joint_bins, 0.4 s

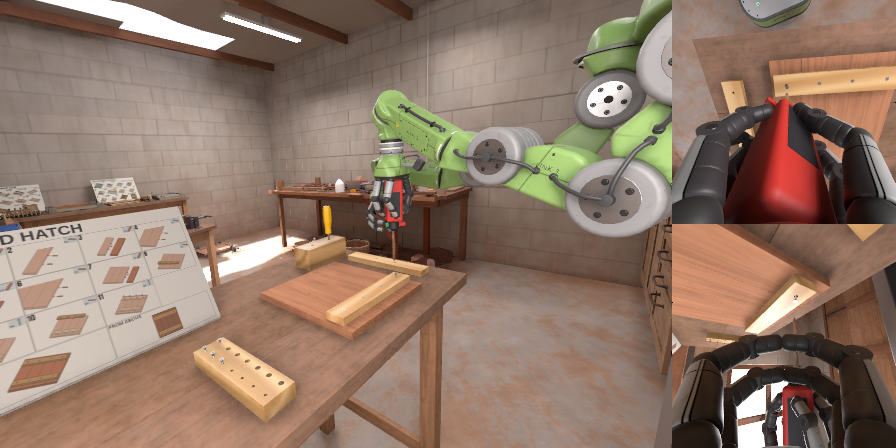R joints 11 28 54 16 152 165 -91, 567 -129 156, -25 72 -65, -94 -34 0, 0, tips 18 -8 130, 18 5 131, -18 6 131, -18 -6 131. L joints -30 22 75 22 109 163 28, 526 -68 216, 0 -4 -100, 34 94 -4, 18, tips 21 16 144, 18 -18 145, -18 -16 145, -18 17 145. Torso joints 684. Base. Camera 289 699 364, 46 -86 -21, -89 -46 -6

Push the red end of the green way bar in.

128 127 129 128 128 128 128 0 128 128 128 128 128 128 128 129 128 128 127 128 129 128 126 134 121 136 177 6 128 128 128 128 128 128 128 128 128 128 128 128 128 128 128 128
